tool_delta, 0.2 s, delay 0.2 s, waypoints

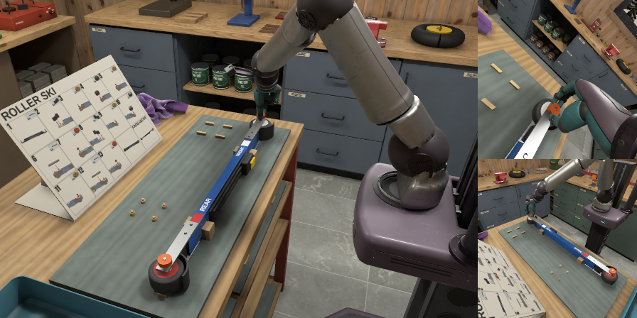R 74 584 1141, -1 100 -1, 15 1 99, 20, tips 15 29 124, 24 64 125, 7 64 125, -10 42 56, -22 41 51. Base. Camera 676, 0 55 83, 100 -1 0

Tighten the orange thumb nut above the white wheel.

R500500499498499617486t502512497i498494498m500494498r500499500l501499501 B500500500
